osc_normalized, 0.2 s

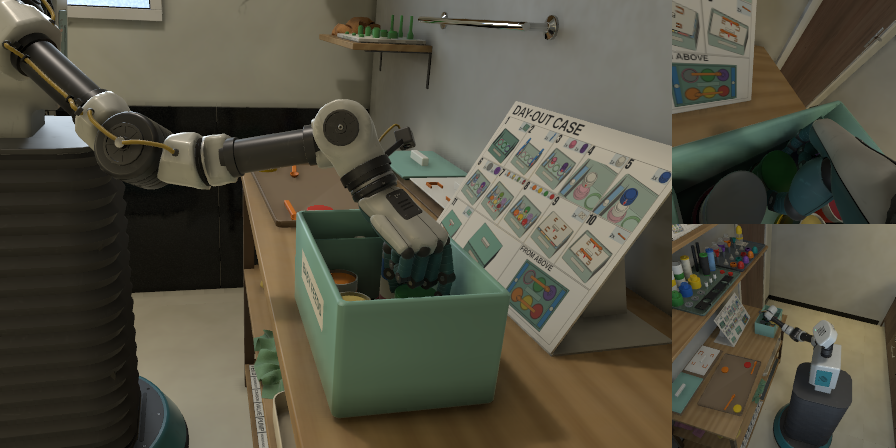R 578 -620 854, 8 4 -100, 54 -84 1, 32, tips 15 15 124, 13 78 125, 6 45 63, -10 43 56, -22 42 52. Base. Camera 295 -1249 1186, 25 91 -34, 97 -25 4

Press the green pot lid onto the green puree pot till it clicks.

[-0.001, 0.000, -0.034, 0.000, 0.000, 0.000, 0.64, 0.002, 0.009, -0.007, 0.005, -0.009, -0.008, 0.000, 0.000, 0.000, 0.000, 0.000, 0.000, 0.000, 0.000, 0.000, 0.000, 0.000, 0.000]
